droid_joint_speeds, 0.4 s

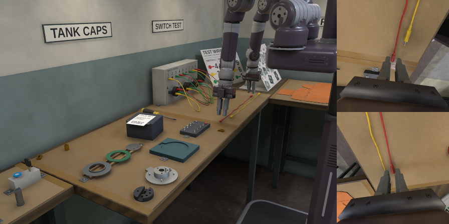R joints 28 28 81 61 -64 10 125, 322 -366 41, 1 -18 -98, 100 1 1, 18. L joints -25 32 72 71 -44 13 158, 320 104 42, 0 17 -98, -100 0 0, 18. Torso joints 843. Base. Camera -126 1264 468, 51 -80 -32, -85 -53 -2

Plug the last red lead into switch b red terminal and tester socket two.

[0.01, 0.21, 0.09, -0.30, -0.04, 0.00, 0.03, 0.81, 0.00, 0.20, 0.10, -0.28, -0.07, -0.01, 0.07, 0.81, 0.000, 0.000, 0.000, 0.000]
